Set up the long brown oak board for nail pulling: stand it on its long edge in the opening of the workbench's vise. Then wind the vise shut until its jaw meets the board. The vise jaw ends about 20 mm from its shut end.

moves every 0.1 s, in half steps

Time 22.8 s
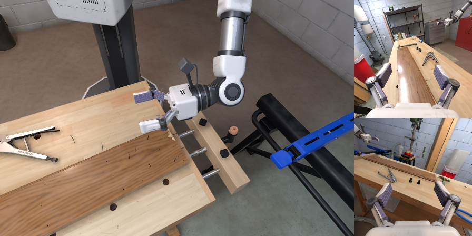C554 R307596354568507428431474432096e273539453 L482597319404507473475523594096e531542394

R501498503 L501498503
R501494503 L501494503
R501484503e503486493 L501484503e495488496
R499470502e504470491 L501470503e494474493
R498456504e504458491 L501456503e494460493
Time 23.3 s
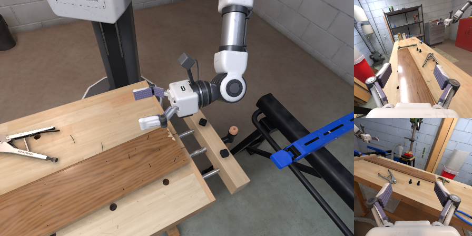C554 R307592354568507427431475432096e273536453 L482593319404507473475523594096e532539394

R500448504e502452495 L499448502e495454496
R501442503e503450499 L499442502e496452498
R501450503e504454495 L501450503e496456498
R501454503e503456493 L501454503e497460497
R501458503e504458491 L501460503e496462494
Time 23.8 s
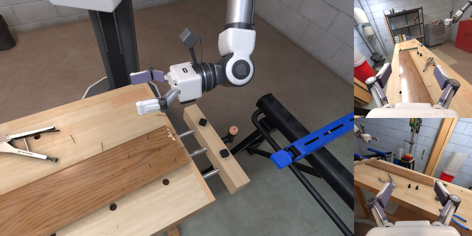C554 R307579354568507427431475432096e273524454 L482580319404507473475523594096e532527395

R499456502e504456491 L499458502e494460493
R500456504e503456493 L500456504e496460494
R500454504e503456493 L501454503e495458496
R501456503e504456491 L501454503e496460494
R499458502e505458489 L501458503e494462493
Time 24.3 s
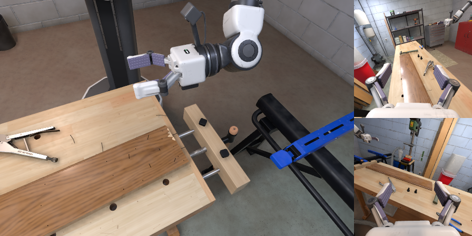C554 R307568354568507427431475432096e273513454 L482569319404507473475523594096e532516395

R499458502e504458491 L499458502e494460493
R501460503e502458490 L499460502e494462493
R500468504e504462486 L500468504e493466490
R500482504e505476485 L500482504e493480490
hold
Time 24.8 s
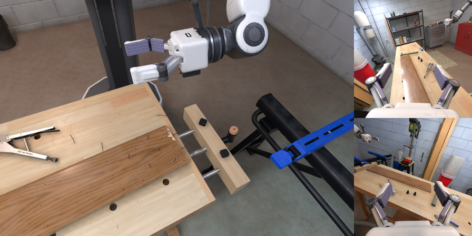C554 R307561355569507428431474432096e273504453 L482562319404507473475523594096e532506394

hold
hold
R501496503
hold
L501498503498500499460
L500500504497502497460
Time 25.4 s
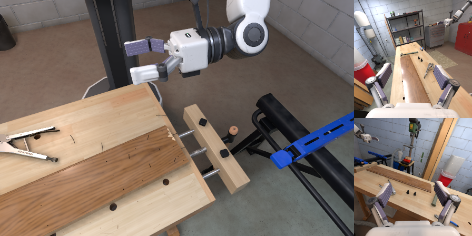C554 R307561354568507428431474432096e273504453 L482562319404507473475524594096e532506394

L499504508495506491460
L497510516489512484460
L496516520484516478460
L497520523482518472460
L497522521482520470467
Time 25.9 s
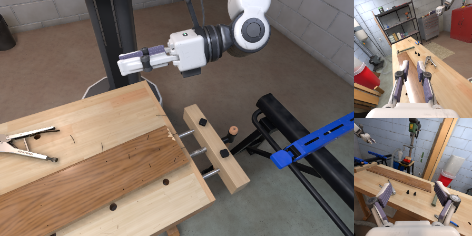C554 R307561354568507428431475432096e273504453 L481565323404520482490536593009e531505394

L498526519482520470500
L499526517482520470500
L500526515482520470500
L501528513482522470500
L501528513484522471500
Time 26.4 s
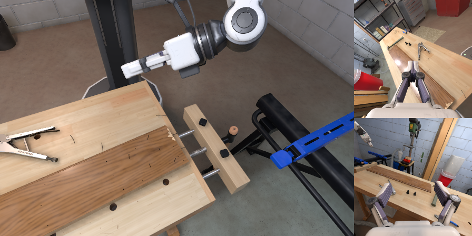C554 R307561354568507427431475432096e273504453 L481573326410542494518549585000e527502393

L501530512485520469500
L501530512485520469500
L504530511485520469500
L504530511485522469500
L503528508485522469500
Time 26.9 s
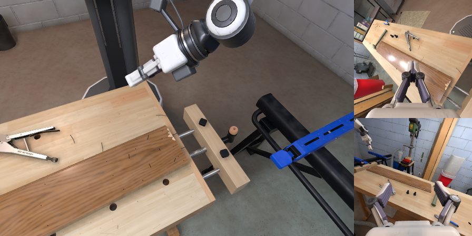C554 R307561354568507427431475432096e273504453 L481581329424565503546552572000e522499391

L503530508488520468500
L504530506488520468500
L504530506485522469500
L504528506485522469500
L504526506487522470500
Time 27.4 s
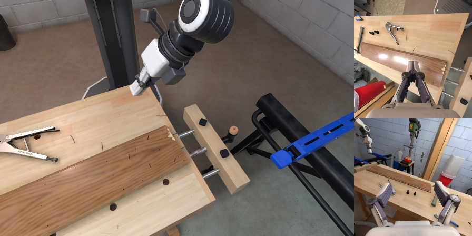C554 R307561354568507427431475432096e273504453 L482589329445583506572543555000e514495389

L504526506487522470500
L505526504487522470500
L505526504487522470500
L505524504485524469500
L505522504487524470500
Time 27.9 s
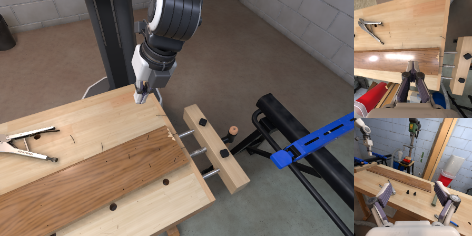C554 R307561354568507427431475432096e273504453 L483596330470595504590527534000e505492387

L505522504486524472500
L505522504488526473500
L504522506488526473500
L505520504487526475500
L505520504487528475500
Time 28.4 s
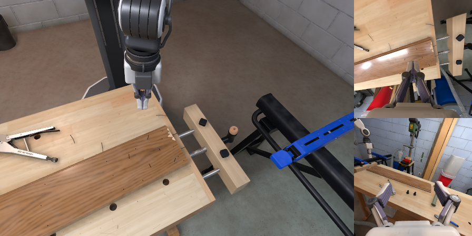C554 R307561354568507427431475432096e273504453 L484602331494600497599506510000e496490386

L502520505489530475500
L501522507491530476500
L502522505492530479500
L502522505492532479500
L501524507494532480500
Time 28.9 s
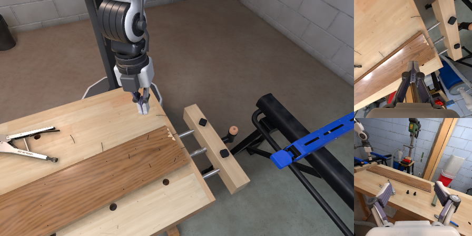C554 R306561354568507427431475432096e273504453 L484608331512599488597486483000e487490384

L501526507494534480500
L501526507495534481500
L502526505495534482500
L504528506497534483500
L503528503497534483500
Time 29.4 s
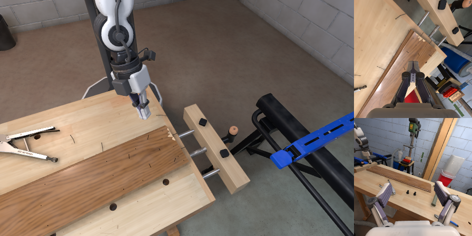C554 R306561354568507427431475432096e273504453 L484615332523595478584469455000e480494381

L503530503497536483500
L502530501497536483500
L499530497494536484500
L496532494493536486500
L492532492494538489500
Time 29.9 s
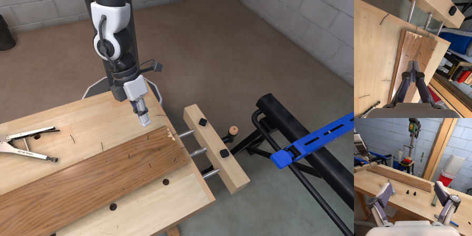C554 R306561354568507427431475432096e273504453 L483624332528590466561456434000e475501377

L489530491492536492500
L488528493492534494500
L489520495493526495500
L492512499496516498500
L496504498498508499500
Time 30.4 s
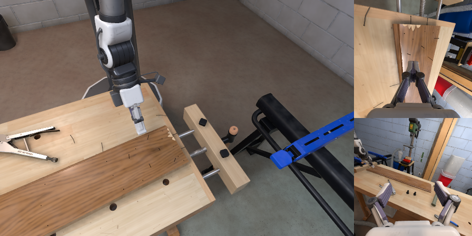C554 R307561354568507428431475432096e273504453 L480630330523587456540450423000e473507374

hold
hold
L503500503
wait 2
L504506502
L504516500
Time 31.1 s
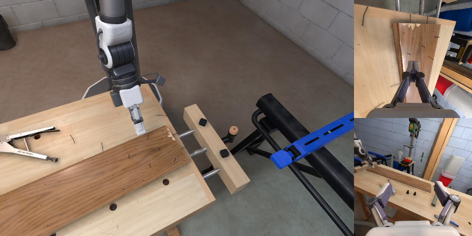C554 R306561354568507428431475432096e273504453 L480631329523586455539450423000e473507374

L506528496
L507536494
L506536496
L505532498
L505522502
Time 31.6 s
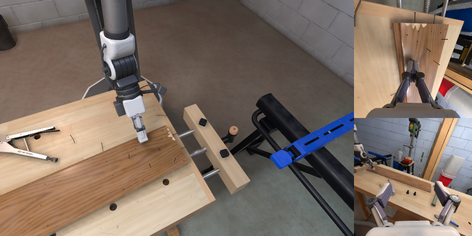C554 R307561354568507427431475432096e273504453 L481639328523587455539450423000e473515371

L508514506
L517512510
L529512517
L545512522
R506496501 L553512528
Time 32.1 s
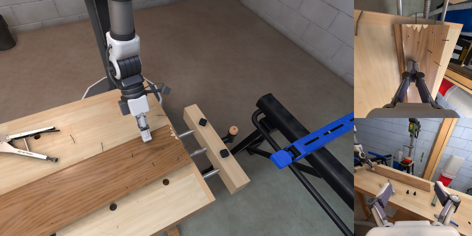C554 R306561355569507428431475432096e273504452 L485639330522586454538449423000e479516371

L555512529
L552512530
R504496502 L550512526
L546512525
L538512519
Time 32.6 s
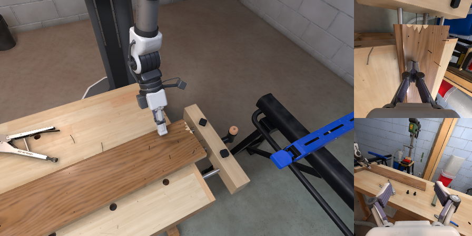C554 R306561355569507428431475432096e273504453 L496639336522586454538449423000e493515373

L527514514
L517514510
R504498502
hold
hold
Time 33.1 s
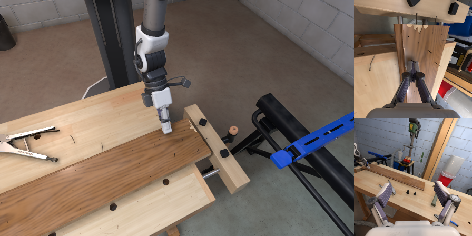C554 R306561355569507428431475432096e273504453 L499639337523586454538449423000e497516373

L507512505
L506504507
L505494509
L501476518500498500500
L497462527497498497540
L499462532491498491540
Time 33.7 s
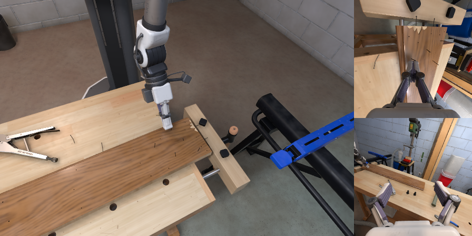C554 R307561354569507428431475432096e273504453 L499635340523586454539449423003e498511375

R500498504 L507476529482496486540
L516490523476494481540
L522498519472494479540
L525500518468496479540
L522500519466496478519
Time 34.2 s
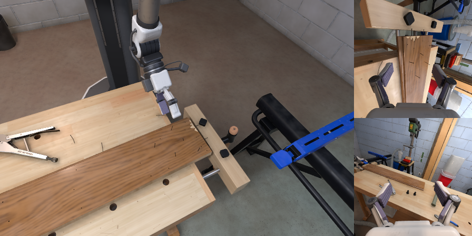C554 R307561354568507428431475432096e273504453 L502632345538570439532428438095e493517372

L522502520466496478500
L522502520467496481500
L524504519467498481500
R501498503 L522506519465498480500
L521510518465498480500
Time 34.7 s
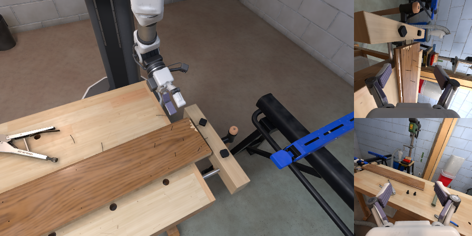C554 R307561355568507427431475432096e273504453 L507633350549542423519409463096e488536368

L517512516466498483500
L514516513472498485500
L512518507479500488500
L509518500488500493500
L508514497493500497500
